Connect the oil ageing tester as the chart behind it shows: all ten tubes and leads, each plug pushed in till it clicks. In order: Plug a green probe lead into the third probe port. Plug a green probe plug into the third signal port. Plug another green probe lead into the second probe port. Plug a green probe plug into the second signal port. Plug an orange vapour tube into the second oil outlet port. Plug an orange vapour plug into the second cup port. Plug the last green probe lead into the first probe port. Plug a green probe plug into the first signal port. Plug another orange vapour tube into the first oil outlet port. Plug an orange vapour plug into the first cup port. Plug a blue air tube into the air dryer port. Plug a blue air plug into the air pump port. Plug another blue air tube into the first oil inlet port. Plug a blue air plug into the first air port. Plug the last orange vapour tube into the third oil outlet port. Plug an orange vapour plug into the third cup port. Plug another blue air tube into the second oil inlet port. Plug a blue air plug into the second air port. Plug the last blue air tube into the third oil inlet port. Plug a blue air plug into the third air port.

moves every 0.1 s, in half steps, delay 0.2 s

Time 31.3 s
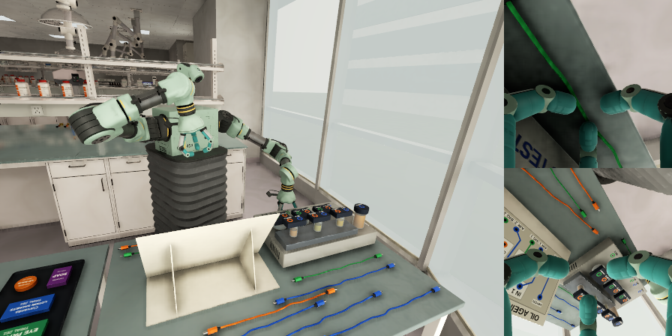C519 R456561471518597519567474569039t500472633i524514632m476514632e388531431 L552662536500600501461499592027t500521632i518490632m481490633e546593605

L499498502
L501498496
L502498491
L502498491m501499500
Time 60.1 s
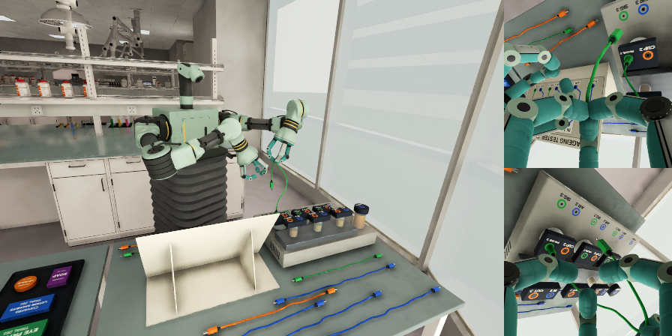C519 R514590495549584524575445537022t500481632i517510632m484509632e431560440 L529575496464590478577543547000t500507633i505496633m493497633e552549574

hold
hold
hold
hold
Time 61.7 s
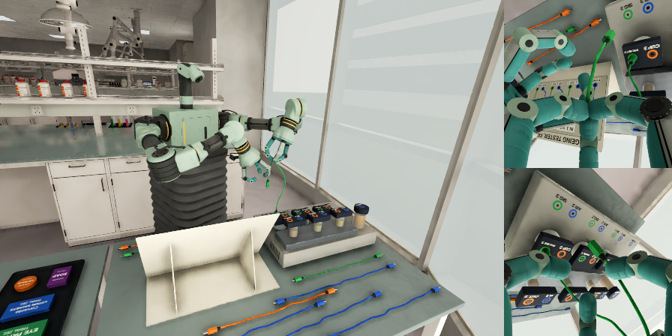C519 R518595499549583526575445537038t500473632i523514633m477513633e437567444 L528575496463590478577543547000t500507633i505496633m493497633e552549574

R530538520
R522528514
R513518510
R506508505
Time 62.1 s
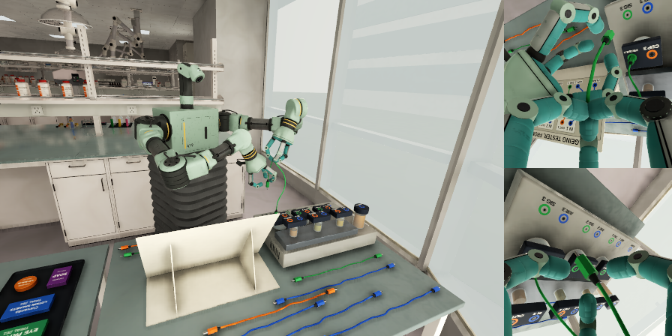C519 R524602503548583527575445536038t500473632i524514633m477513633e441572448 L528575496463590478577543547000t500507633i505496633m493497633e552549574

hold
R499500502
hold
hold
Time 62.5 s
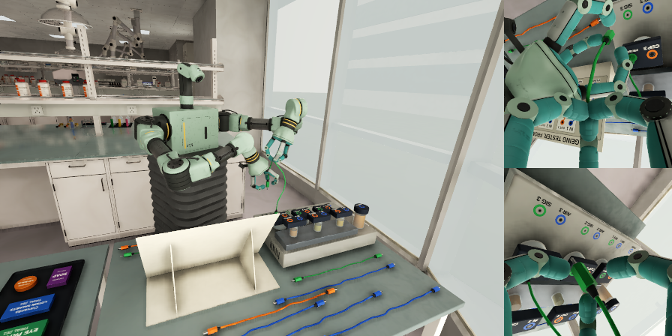C519 R526604504549583526575445536038t500473632i524514633m477513633e442573449 L528575496463590477577543547000t500507633i505496633m493497633e552549574

hold
Rt500505500i496497499m504498499
Rt500506500i495497499m505497499
hold
Rt500503500i496498500m504498500
Rt500502500i496498500m504498500
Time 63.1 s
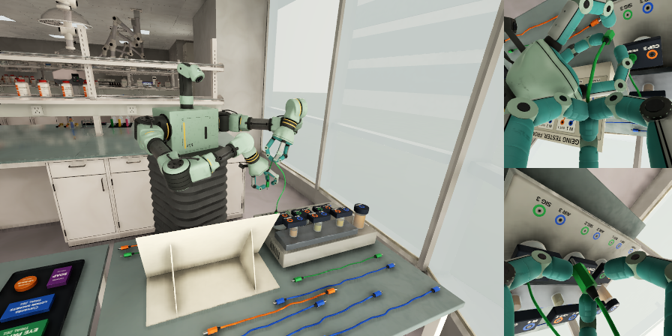C519 R526604504549583526575445536030t500478632i520512632m480511632e442573449 L528575496463590477577543547000t500507633i505496633m493497633e552549574

Rt500503500i496498500m504498500
Rt500503500i496498500m504498500
Rt500504500i496498500m504498500
Rt500504500i496497500m504498500
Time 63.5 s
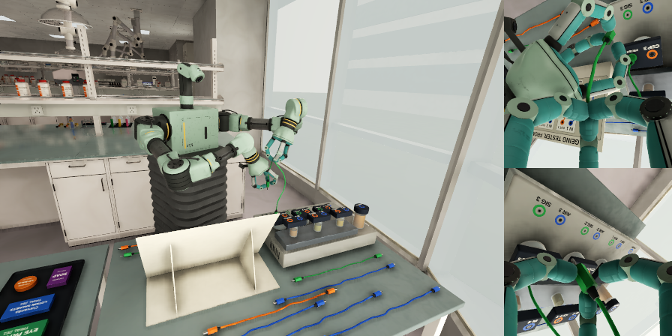C519 R526604504549583526575445536021t500481633i516509632m485509632e442573449 L528575496463590477577543547000t500507633i505496633m493497633e552549574

Rt500504500i496497500m504497500
Rt500504500i496497500m504497500
Rt500500499i499500499m501500499
Rt500505496i491495493m509496493
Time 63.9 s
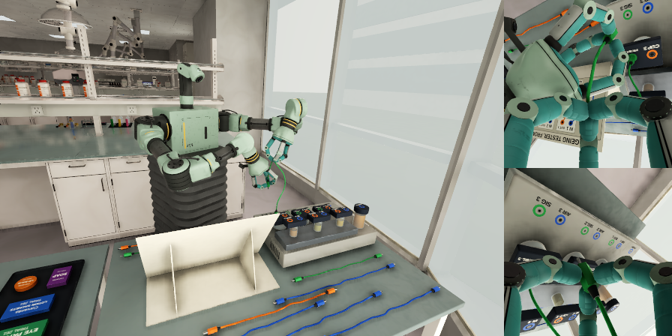C519 R526604504549583526575445536012t500485633i512507633m488507633e442573449 L528575496463590478577543547000t500507633i505496633m493497633e552549574

Rt500512491i484491485m517491485
Rt500515489i479488481m521489481
Ri481489483m519490483
R496498502m519490484
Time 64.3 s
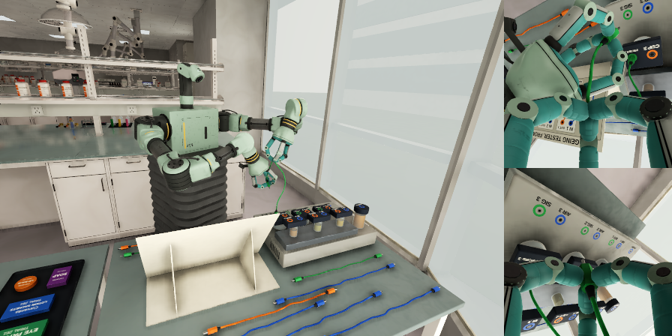C519 R526604504549583526575445536008t500487632i511506631m490505631e442573449 L528575496463590478577543547000t500507633i505496633m493497633e552549574

hold
Rt500514489
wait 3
Lt500485487i482512480m520510481
Lt500497493i494504490m507503491
Lt500512499i510495498m492494498
Lt500516500i516492500m486491500
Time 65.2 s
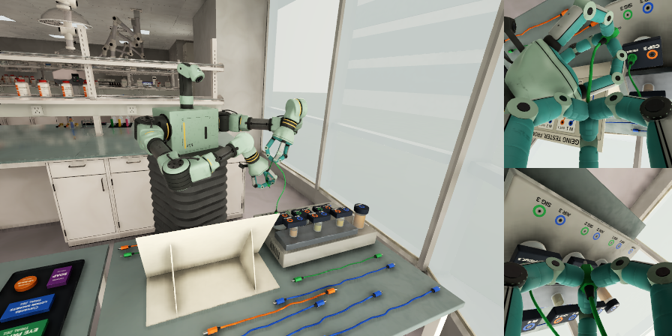C519 R526604504549583526575445536008t500487632i511506631m490505631e442573449 L528575496463590477577543547000t500509632i506496632m493497631e552549574

Lt500517502i516491502m485490502
Lt500508501i509495502m491494502
L497498500t500502500m497498501
hold
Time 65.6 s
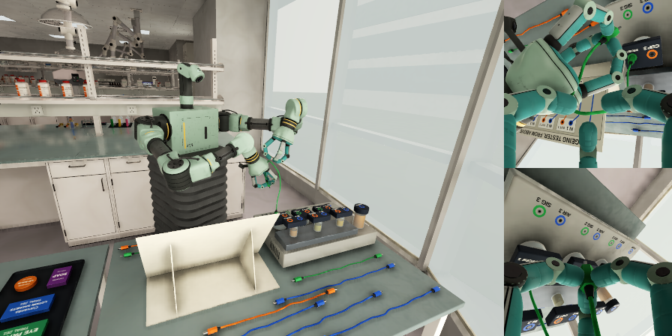C519 R526604504549583526575445536008t500487632i511506631m490505631e442574449 L528575496463590477577543547032t500525633i520488632m479488632e552549574

hold
hold
Rt500515488i481489484m519491485
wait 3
L499496502
L504494505
L513490513
L525486520500500497500
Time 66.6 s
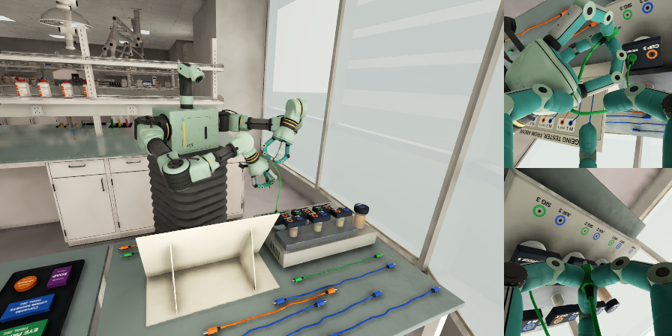C519 R526604504549583526575445536008t500487632i511506631m490505631e442574449 L528575496463590478577543547032t500524633i521488633m479488633e553549574

L535484524502502494500
L538486526507502488500
L536492525511504479500
L535496524519504469500
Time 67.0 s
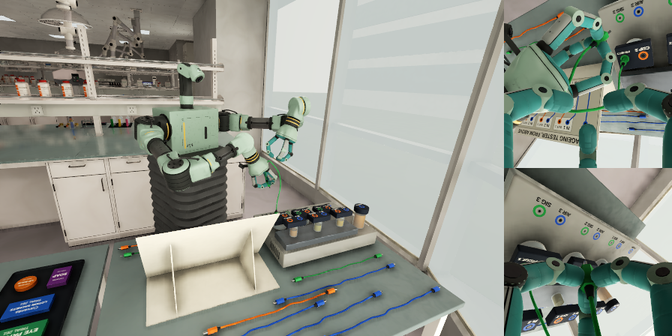C519 R526604504549583526575445536008t500487632i511506631m490505631e442574449 L533573500465591479578541547032t500524633i521488633m479488633e553546577

L531500522521506463500
L530500520522506461500
L524500518520506465500
L519500515516504472500
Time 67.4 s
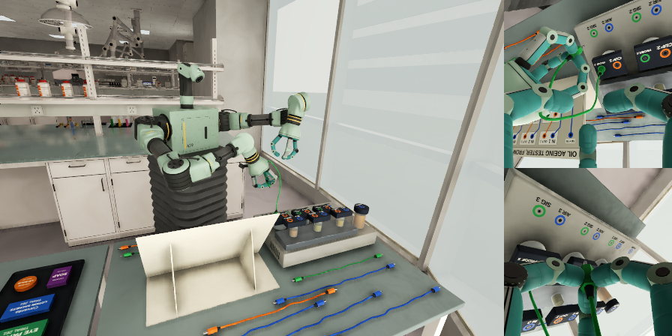C519 R526604504549583526575445536008t500487632i511506631m490505631e442574449 L540573503482598489585521548032t500524633i521488633m479488633e552538577

L511500511509502482500
hold
L500498503
L497496500501500498500
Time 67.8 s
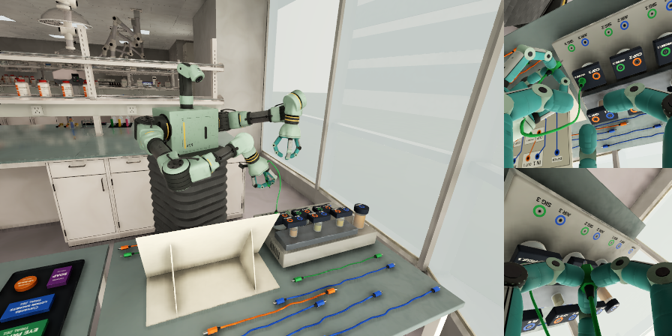C519 R526604504549583526575445536008t500487632i511506631m490505631e442574449 L543574506494600496588507548032t500524633i521488633m479488633e551533576

Rt500515487m519492485
hold
L499498502t500499500i499500500m501501500
L511496506500502500500
